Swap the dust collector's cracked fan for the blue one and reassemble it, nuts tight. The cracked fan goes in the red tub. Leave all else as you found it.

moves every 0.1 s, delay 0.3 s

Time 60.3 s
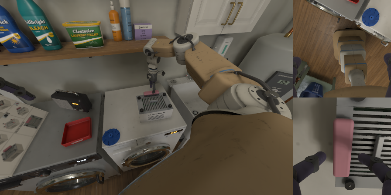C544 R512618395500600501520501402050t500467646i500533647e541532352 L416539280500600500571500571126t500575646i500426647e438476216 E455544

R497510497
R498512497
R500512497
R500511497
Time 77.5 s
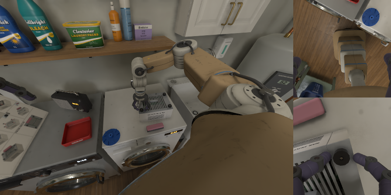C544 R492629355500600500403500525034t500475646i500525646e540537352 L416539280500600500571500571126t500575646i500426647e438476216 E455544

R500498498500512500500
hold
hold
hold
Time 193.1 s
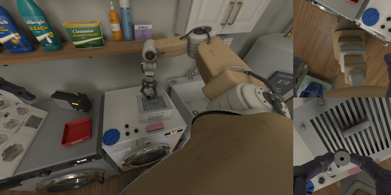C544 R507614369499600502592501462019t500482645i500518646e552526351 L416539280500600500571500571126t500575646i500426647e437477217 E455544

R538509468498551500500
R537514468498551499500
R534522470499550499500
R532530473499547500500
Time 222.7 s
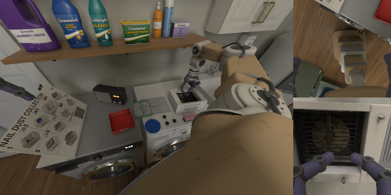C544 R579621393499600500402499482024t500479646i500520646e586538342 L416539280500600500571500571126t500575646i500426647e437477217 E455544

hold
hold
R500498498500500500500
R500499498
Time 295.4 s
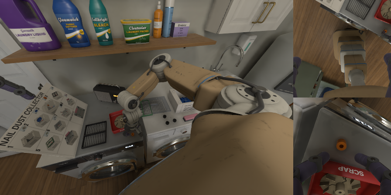C544 R478646324489598513423500436038t500472646i500527646e519549345 L416539280500600500571500571126t500575646i500426647e438477217 E455544

hold
R503505496509500506500t500504500i500496500
R507511493517501513500
R508513492520501516500t500504500i500496500
R507513492520500516500t500503499i500496499
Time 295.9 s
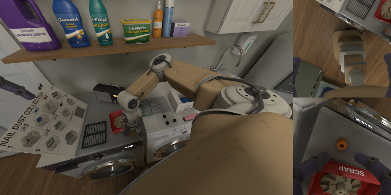C544 R478647324489598513423500436038t500472646i500527646e519549345 L416539280500600500571500571126t500575646i500426647e438477217 E455544

R502511494514500512500t500500501i500500501e482528481
R497508498t500505499i500493498
R496509502t500499500i500501500
R497508503i500500501e508503504
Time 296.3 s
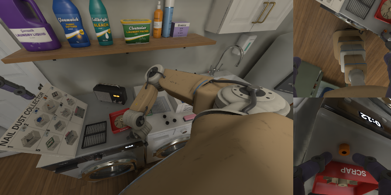C544 R480652323470587538423501436030t500477646i500523646e512560339 L416539280500600500571500571126t500575646i500426647e438477217 E455544

R498504502t500498501i500503501e508502504
hold
R501500499500499500500i500502501
Rt500499501
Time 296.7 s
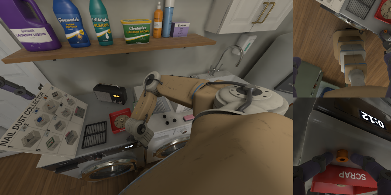C544 R479657324466584542423500437027t500478645i500521646e512565337 L416539280500600500571500571126t500575646i500426647e438477217 E455544

hold
Rt500504501i500497501
Rt500504500
Rt500505500i500496500
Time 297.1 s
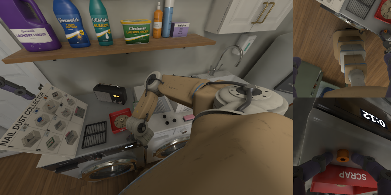C544 R478657324465584542423500436027t500478646i500522646e513565338 L416539280500600500571500571126t500575646i500426647e438477218 E455544

Rt500506500i500495500
Ri500495500
Rt500506500i500495500
Rt500506500i500495500
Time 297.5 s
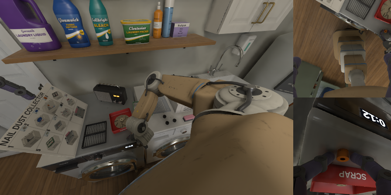C544 R478656325465584542423500436022t500481646i500520647e513564338 L416539280500600500571500571126t500575646i500426647e438477218 E455544

Rt500503499i500496499
Rt500508497i500489496
Rt500513494i500482492
Rt500515493i500481491
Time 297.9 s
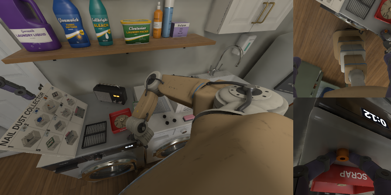C544 R478656325465584543423501436016t500484647i500517647e513564339 L416539280500600500571500571126t500575646i500426647e438477218 E455544

Rt500515494i500482492
hold
hold
R500493496
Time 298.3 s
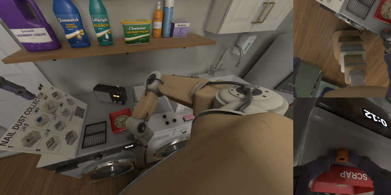C544 R478657325466584543423501436013t500485646i500514646e513564338 L416539280500600500571500571126t500575646i500426647e438477218 E455544

R501485497499499499500
R508483503501494490500t500512495i500485494
R515485507503487479500t500510496i500487495e487474501
R520488511503482472500t500512495i500485494e486466503
R523491514502481470500t500513495i500482493e492471503
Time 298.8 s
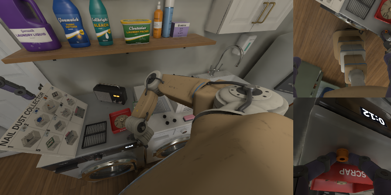C544 R479654324466584542424501436013t500485646i500515646e513563339 L416539280500600500571500571126t500575646i500426647e438477217 E455544

R525494515499480470500t500514494i500481492e500479504
R526496515497479469500
R526498515495479469500
R525499515494480470500
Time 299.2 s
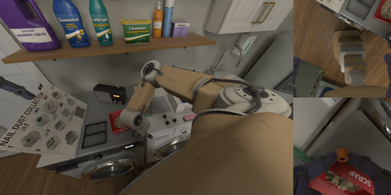C544 R487649329488591539446527420013t500485646i500515646e509552340 L416539280500600500571500571126t500575646i500426647e438477217 E455544

R526500515492479470500
R524501514490480472500
R525504515488480472500
R524505514487481472500
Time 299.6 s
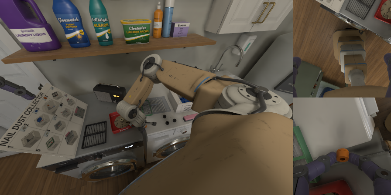C544 R499649336518592534489536408013t500485646i500515646e509547340 L416539280500600500571500571126t500575646i500426647e438477217 E455544

R521507512487483475500
R515508508489487480500
R508508504494492489500
R503507501498496496500
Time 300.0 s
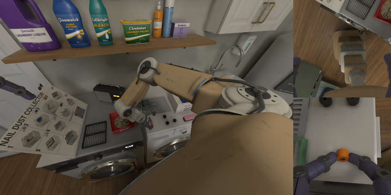C544 R510651343546584528528516405013t500485646i500515646e506550337 L416539280500600500571500571126t500575646i500426647e438477217 E455544

R501506499t500511496i500484494
R500505499t500507497i500490496
R500503499t500506498i500492497
hold
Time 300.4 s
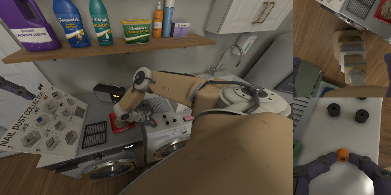C544 R515655346558577526542499409013t500485646i500515646e502557332 L416539280500600500571500571126t500575646i500426647e438477217 E455544

Ri500490497
Rt500508497i500487495
Rt500506498i500490497
Rt500502499i500497499
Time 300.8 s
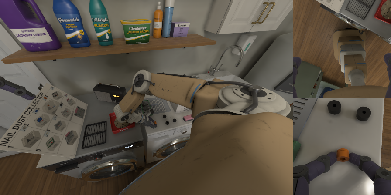C544 R515657346558577526542500409014t500485646i500516646e502558332 L416539280500600500571500571126t500575646i500426647e438477217 E455544

Rt500499500i500501500
Rt500496500i500503500
Rt500494500i500505500
Rt500492500i500506500
R501499498t500492501i500506500
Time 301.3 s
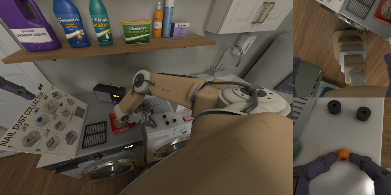C544 R515657346558577527542500409015t500485646i500517647e502558332 L416539280500600500571500571126t500575646i500426647e438477217 E455544

Rt500493501i500506500
Rt500495501
Rt500497501i500499500
Rt500505499i500490498
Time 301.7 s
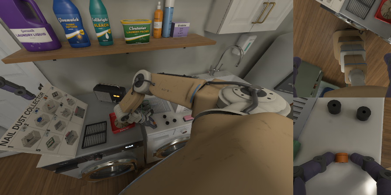C544 R515657346558577526542500409026t500479645i500521646e502558332 L416539280500600500571500571126t500575646i500426647e438477217 E455544

Rt500511497i500483495
Rt500513496i500481494
Rt500497501i500505502
Rt500493502i500509503
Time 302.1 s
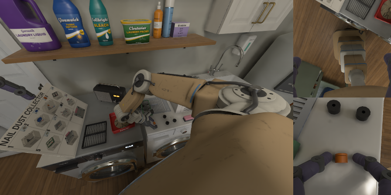C544 R515657346558577527542500409029t500477646i500522646e502558332 L416539280500600500571500571126t500575646i500426647e438477217 E455544

Rt500492502i500511503
Rt500494502i500506501
R501499500499500501500t500493502i500503500
R502497501496501509500
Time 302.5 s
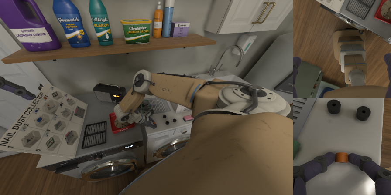C544 R515657345558577526542500409021t500481645i500518646e502558332 L416539280500600500571500571126t500575646i500426647e438477217 E455544

R503495501492501517500t500494501
R504495501490500523500e560478542
R505495500488500526500t500502499e579489539
R504495501488500526500t500504499e587494529
